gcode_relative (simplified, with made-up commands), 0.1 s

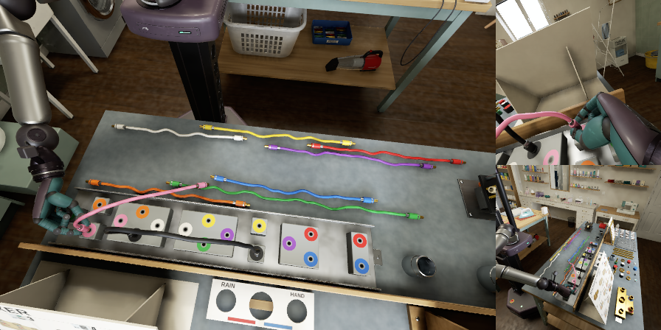R 709 -75 934, 35 76 -54, 91 -42 0, 2, tips 15 35 124, 16 59 125, 7 45 62, -11 44 55, -22 42 51. Base. Camera 748 342 1506, -41 -5 -91, -13 99 1

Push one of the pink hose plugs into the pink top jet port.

G91 G1 X-0.7 Y-0.5 Z-1.4 A0.0 B0.0 C0.0 S0.0
